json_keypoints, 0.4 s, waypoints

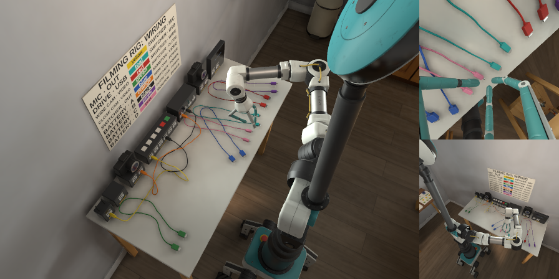R 379 -410 55, -35 -12 -93, -88 -29 37, 23, tips 0 -29 167, 11 7 200, -11 7 200. Base. Camera 146 500 1367, 25 -47 -85, -88 -47 0
{"arm": {"points": [421.4, -395.9, 166.0, 398.0, -404.0, 46.6, 359.8, -416.6, 62.9], "thumb": [0.0, -28.7, 167.3], "index": [10.9, 6.7, 199.8], "middle": [-10.9, 6.9, 199.5]}, "base": [0.0, 0.0, 0.000]}

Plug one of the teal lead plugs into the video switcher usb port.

{"arm": {"points": [443.5, -427.9, 133.0, 420.1, -436.0, 13.6, 381.9, -448.7, 29.9], "thumb": [0.0, -28.9, 167.5], "index": [11.0, 6.7, 199.8], "middle": [-10.6, 7.2, 199.5]}, "base": [0.0, -0.8, 0.000]}
